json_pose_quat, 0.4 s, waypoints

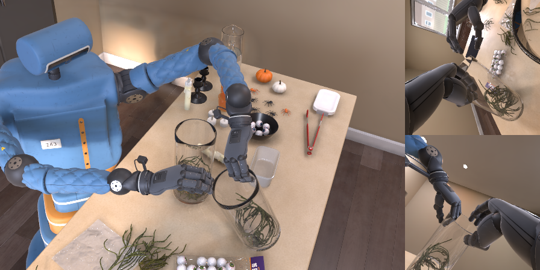R 631 314 253, 33 83 -45, 37 32 87, 35, tips 17 22 123, 26 73 125, 6 73 125, -16 85 121. L 616 445 242, 38 35 -85, -68 73 -1, 1, tips 17 -42 123, 25 -61 123, 6 -57 125, -14 -67 121. Camera 1324 -18 1087, -69 32 -65, 36 93 7
{"right": {"position": [0.631, 0.314, 0.253], "rotation": [0.038, 0.253, 0.812, 0.524], "gripper": 0.035, "thumb": [0.017, 0.022, 0.123], "index": [0.026, 0.073, 0.125], "middle": [0.006, 0.073, 0.125], "ring": [-0.016, 0.085, 0.121]}, "left": {"position": [0.616, 0.445, 0.242], "rotation": [0.252, -0.354, 0.895, 0.097], "gripper": 0.001, "thumb": [0.017, -0.042, 0.123], "index": [0.025, -0.061, 0.123], "middle": [0.006, -0.057, 0.125], "ring": [-0.014, -0.067, 0.121]}}

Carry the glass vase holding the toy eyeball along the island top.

{"right": {"position": [0.629, 0.268, 0.295], "rotation": [0.036, 0.249, 0.810, 0.529], "gripper": 0.036, "thumb": [0.017, 0.021, 0.123], "index": [0.026, 0.074, 0.125], "ring": [-0.016, 0.077, 0.121]}, "left": {"position": [0.620, 0.507, 0.236], "rotation": [0.205, -0.383, 0.900, -0.018], "gripper": 0.000, "thumb": [0.020, -0.066, 0.111], "index": [0.025, -0.059, 0.123], "middle": [0.006, -0.044, 0.117], "ring": [-0.014, -0.062, 0.119]}}
